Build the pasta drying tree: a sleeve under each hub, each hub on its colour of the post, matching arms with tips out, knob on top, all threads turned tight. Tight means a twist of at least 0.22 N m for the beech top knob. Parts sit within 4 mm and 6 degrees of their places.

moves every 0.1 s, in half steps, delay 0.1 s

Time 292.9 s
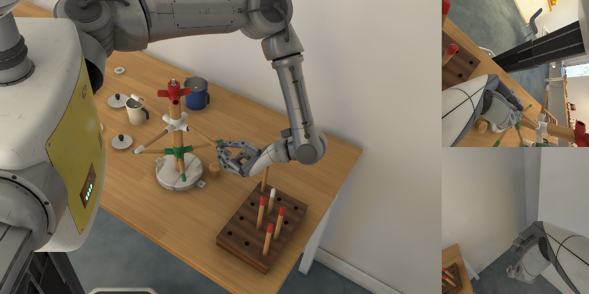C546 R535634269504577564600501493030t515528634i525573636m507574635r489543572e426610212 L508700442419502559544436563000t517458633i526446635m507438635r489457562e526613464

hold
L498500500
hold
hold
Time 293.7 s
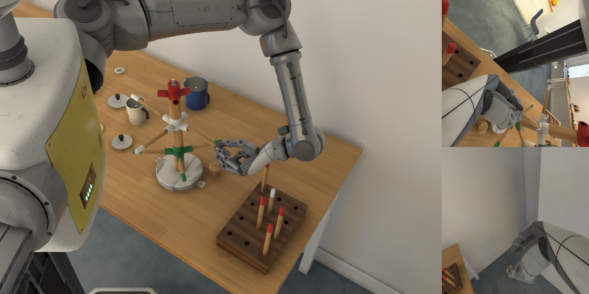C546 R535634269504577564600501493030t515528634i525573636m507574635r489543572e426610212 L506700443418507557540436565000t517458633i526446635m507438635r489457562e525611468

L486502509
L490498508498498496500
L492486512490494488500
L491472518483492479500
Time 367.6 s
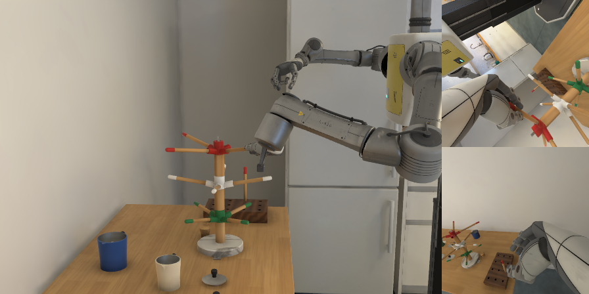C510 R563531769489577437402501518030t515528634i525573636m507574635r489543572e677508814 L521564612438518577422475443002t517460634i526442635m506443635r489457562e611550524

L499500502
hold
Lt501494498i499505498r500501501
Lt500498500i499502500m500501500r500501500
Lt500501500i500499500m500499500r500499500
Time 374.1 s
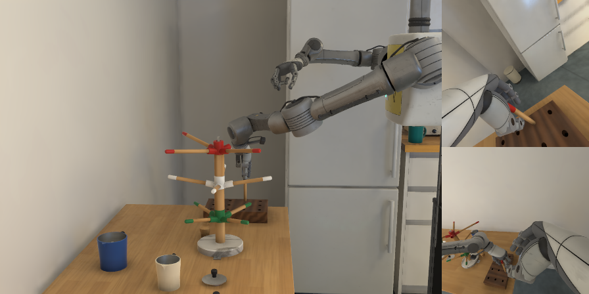C510 R563531770489577437402501518030t515528634i525573636m507574635r489543572e677507814 L521617734500600502491502400030t515472634i526427635m506426635r489457571e562545637

hold
L502496496
hold
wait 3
L504496496
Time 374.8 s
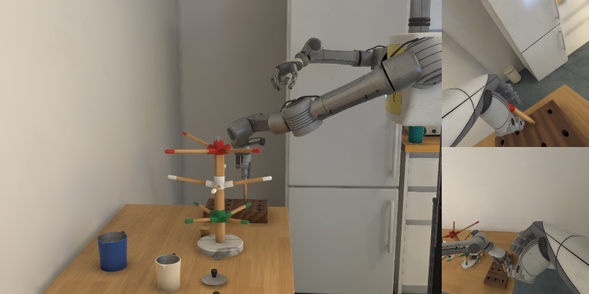C510 R563531770489577437402501518030t515528634i525573636m507574635r489543572e677507814 L521617735500600502491502400030t515472634i526427635m506426635r489457571e562544637

hold
hold
hold
Lt500498500i500501500m500502500
L504496497t501495500i500504500m500505500
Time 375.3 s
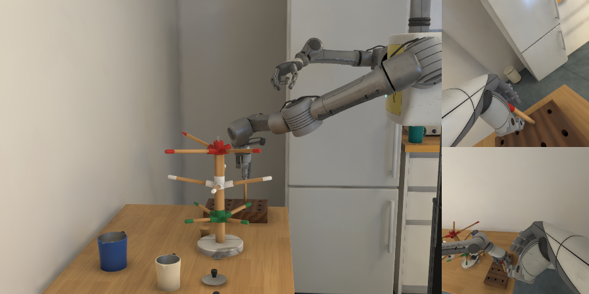C510 R563531770489577437402501518030t515528634i525573636m507574635r489543572e677507814 L521617734500600502491502400030t515472634i526427635m506426635r489457571e562545637

Li500504500m500505500
Lt501496500i500504500m500505500
Lt500497500i500504500m500505500
Lt500497500i500504500m500505500
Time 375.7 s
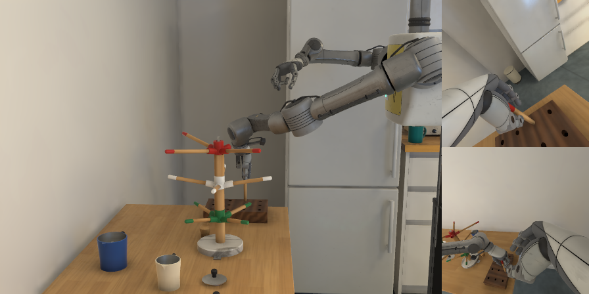C510 R563531770489577437402501518030t515528634i525573636m507574635r489543572e677507814 L521617734500600502491502400019t516467634i526431635m506432636r489457571e562545637

Lt500497500i500505500m500505500
Lt501497500i500505500m500505500
Lt501497500i500505500m500505500
Lt501497500i500505500m500505500
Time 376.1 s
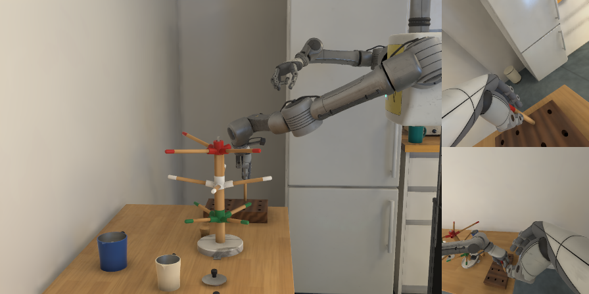C510 R563531770489577437402501518030t515528634i525573636m507574635r489543572e677507814 L521617734500600502491502400009t516463634i526437635m506439636r489457571e562545637

Lt500501500i500505500m500501499
Li500505500
Lt500496499i500501499m500503498
Lt501490497i499502498m500506498r500500498
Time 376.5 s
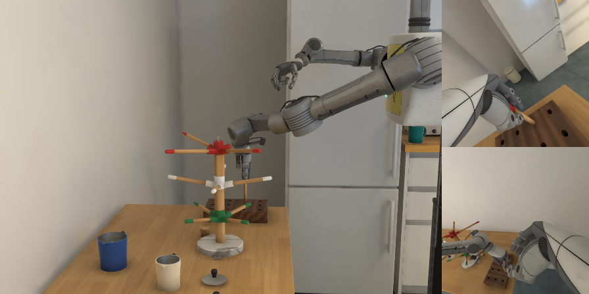C510 R563531770489577437402501518030t515528634i525573636m507574635r489543572e677507814 L521617734500600502491502400006t516464634i526443636m506440635r489457571e562545637

Lt501486496i499503498m500508497r500500497
Lt501486496i499504499m500509497r500500497
L502492496t501489497i499503499m499508497r500500497
L502474496t500492498i499502499m499507497r500500497
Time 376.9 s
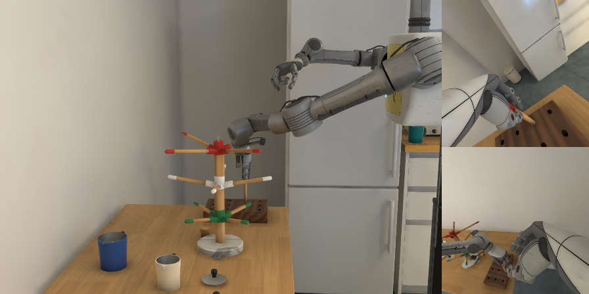C510 R563531770489577437402501518030t515528634i525573636m507574635r489543572e677507814 L521617734500600502491502400003t517461634i525444635m507441636r489456568e562545637

L504450496499500502500t500492498r500500497
L504428496496500503500t500492498r500499497
L505418494494500504500t500491497r500499497
L512430493480500508500t500489496m500508496r500499497
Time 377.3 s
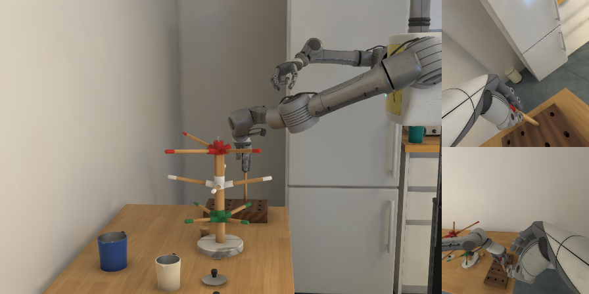C510 R563531770489577437402501518030t515528634i525573636m507574635r489543572e677507814 L521606734498600500491500400003t517461634i525444634m506441636r489456564e559541633

L525450490466500515500t500488496i499503499e486440524
L537454480459502520500t500488496i499504499m499509496r500499498
L545448468458504522500t500488496
L552440454459506520500t500488496r500498499
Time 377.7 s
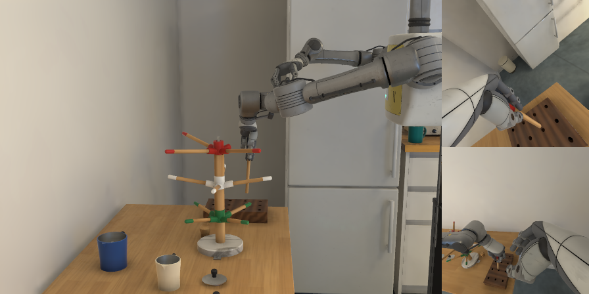C510 R563532770489576437402501518030t515528634i525573636m507574635r489543572e677508814 L526595731488597477491476403002t517461634i525444635m506441636r489455561e555530634

L556436445459506520500t500488496
L554434435458508522500t500488496m500509495
L551434432456508521500t500488496
L545436426458508522500t499488496
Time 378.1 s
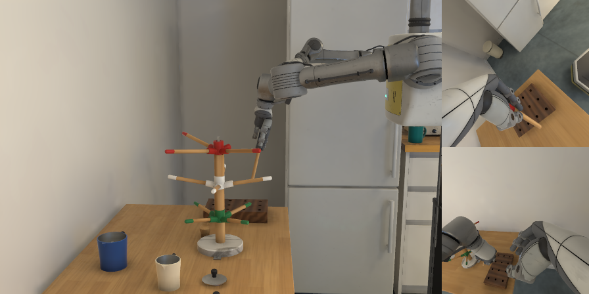C510 R563531770489577437402501518030t515528634i525573636m507574635r489543572e677508814 L536582718472583452493449414002t517461634i525444635m506441636r489453560e552517634

L536440422458510522500t499488496e496430504
L525446417460510523500t499488496
L513454415459510524500t499488496
L500464415459508524500t499488496
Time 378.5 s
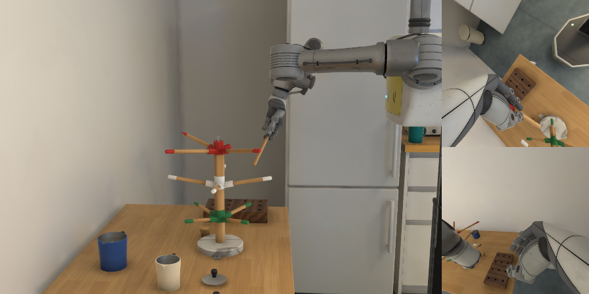C510 R563531770489576437402501518030t515528634i525573636m507574635r489543572e677508814 L542570702456561435498427432002t517461634i525444634m506441635r489453560e550504633

L486474420461508525500t499488496
L475488425462508528500t499488496e507446512
L465498431465506530500t498488496i500502498e511450523
L463506444470504530500t498488496e512472526
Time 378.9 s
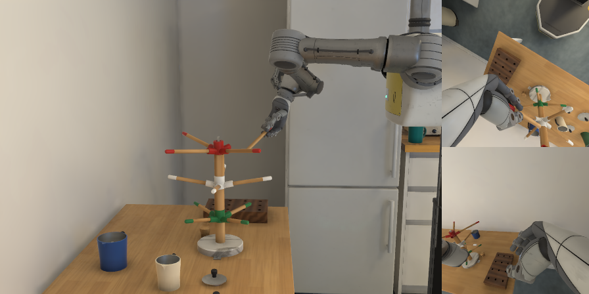C510 R563531770489577437402501518030t515528634i525573636m507574635r489543572e677508814 L537564686442532425511412454002t517461634i525444634m506441635r489453560e550494633

L468514457474502525500t498488496i500502499e508502524
L477514473481500520500t498489496
L486508484488500514500t498489496
L497506492t498489496
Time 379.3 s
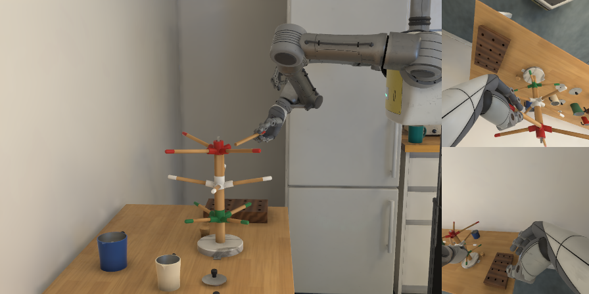C510 R563531770489577437402501518030t515528634i525573636m507574635r489543572e677507814 L531566678438510422525409468002t517460634i525444634m506441635r489453560e552491637

Lt497493498i500499500m500508496
Lt497493498
Lt497493498
Lt497493498i500501500
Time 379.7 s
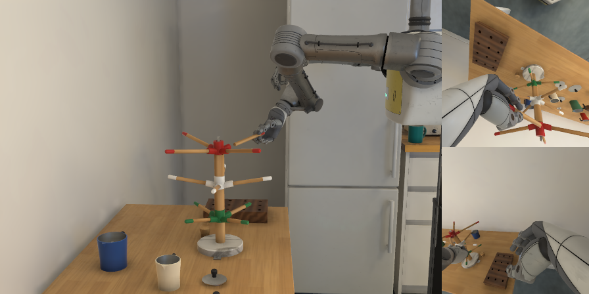C510 R563531770489577437402501518030t515528634i525573636m507574635r489543572e677507814 L531566678438508422527409470003t517461634i525443634m506441635r489453560e552492638

Lt497492497
L501500498t497492497
Lt497491497
L502500496t497491498
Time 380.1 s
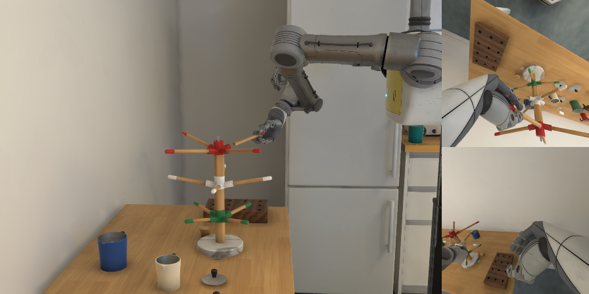C510 R563531770489577437402501518030t515528634i525573636m507574635r489543572e677507814 L530566678438508422527409470002t517461634i526444634m506441635r489453560e552492638

Lt497491498i499501500
Lt497491497
Lt496490497m500509496
Lm500506497r500502500
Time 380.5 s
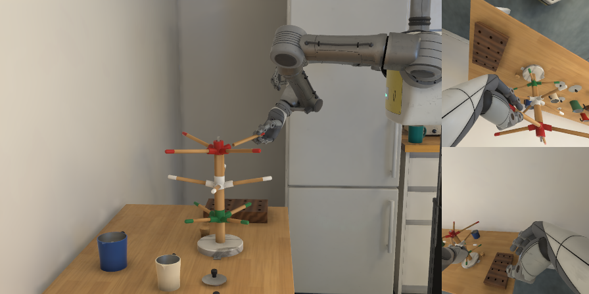C510 R563531770489577437402501518030t515528634i525573636m507574635r489543572e677507814 L530566678438508422527409470002t517461634i525444635m506441635r489453560e552492638

hold
Lm500507496
Lt501492497r500501501
Lr500501501
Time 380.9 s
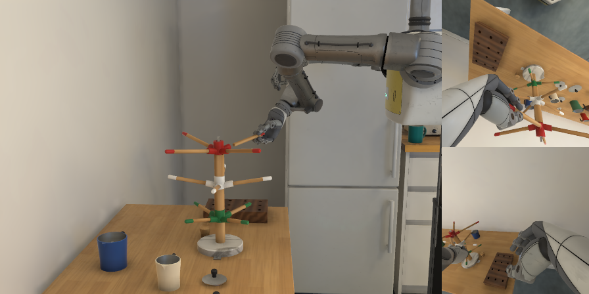C510 R563531770489577437402501518030t515528634i525573636m507574635r489543572e677507814 L530566678438508422527409470002t517460634i525443635m506441636r489455560e552492638

Lm500506497r500501501
hold
hold
hold
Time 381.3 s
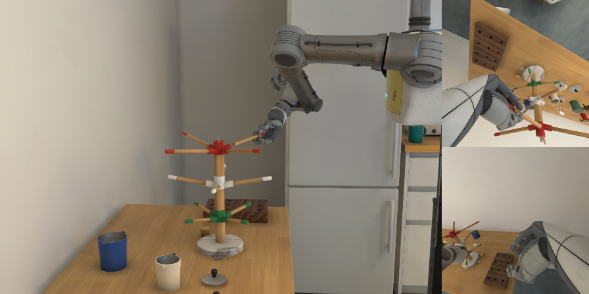C510 R563531770489577437402501518030t515528634i525573636m507574635r489543572e677507814 L530566678438508422527409470003t517460634i525443635m507440636r489456561e552492638

hold
L494500490503504499500
L487502485504508497500
L486502482504506497500
L492502489
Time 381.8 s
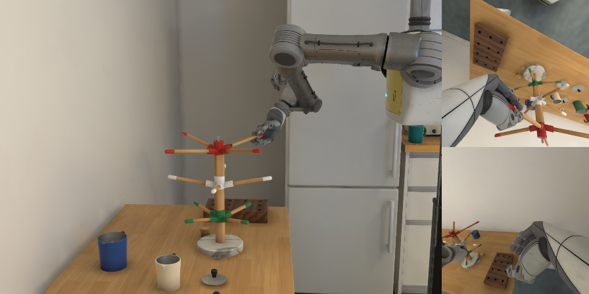C510 R563531770489577437402501518030t515528634i525573636m507574635r489543572e677507814 L528567676435510424525409467003t517460634i525443635m507440636r489456561e551491636

L495500493503502499500
L499498493503506499500
L508488479507514495500
L518480469512522493500
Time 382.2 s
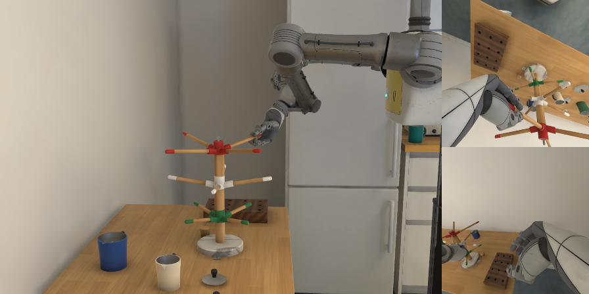C510 R563531770489577437402501518030t515528634i525573636m507574635r489543572e677507814 L527567675433512427522409465003t517460634i525443635m507440636r489456561e550491633

L519476462515524492500
L517480466512520493500
L511486478506512496500
hold
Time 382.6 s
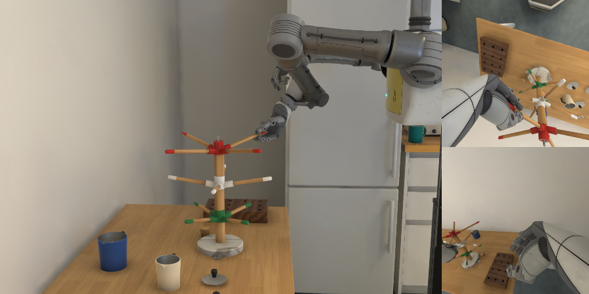C510 R563531769489577437402501518030t515528634i525573636m507574635r489543572e677507814 L530564669424522439511412454003t517460634i525443635m507440636r489456561e548485619

L502498501500500500500
hold
L500498496
L492500485
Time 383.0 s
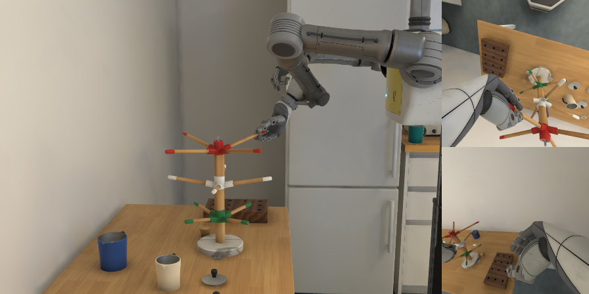C510 R563532770489576436402501518030t515528634i525573636m507574635r489543572e677507814 L530563670423522440511412453003t517460634i525443635m507440636r489456561e547484618

L486502478
L484504479
L486504484
hold
